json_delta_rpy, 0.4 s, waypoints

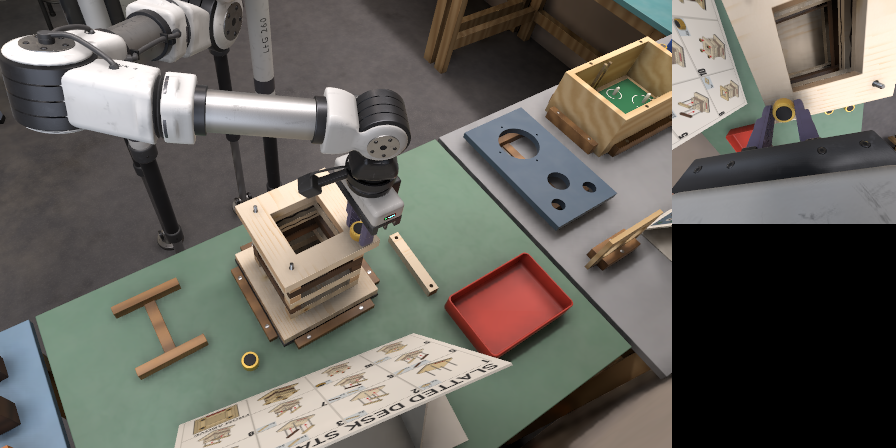R 664 47 207, -1 0 -100, -100 6 1, 29. Base. Camera 980 -242 841, -45 34 -83, 53 84 6

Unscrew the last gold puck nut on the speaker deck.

{"arm": {"position": {"x": 0.9, "y": 0.0, "z": 0.0}, "rotation": {"roll": -0.2, "pitch": -0.4, "yaw": 35.3}, "grip": 0.00}, "base": {"forward": 0.1, "left": 0.0, "turn_left": 0.0}}
